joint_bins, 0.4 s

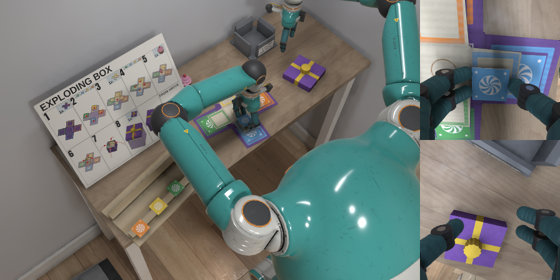R joints 133 68 -119 76 119 -72 78, 600 -321 887, -1 -1 -100, 59 -80 0, 57, tips 0 -38 145, 12 37 146, -12 37 146. L joints 115 31 -84 94 -90 81 -96, 455 -50 813, 3 1 -100, -100 7 -3, 38, tips 0 28 146, 12 -27 147, -12 -27 147. Torso joints 387. Base. Camera -162 503 2021, 43 -29 -85, -56 -83 0

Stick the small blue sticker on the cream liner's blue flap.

128 128 128 128 128 128 128 117 128 128 128 128 128 128 128 128 128 127 126 127 128 126 127 130 72 128 128 128 128 128 128 128 128 128 128 128 128 128
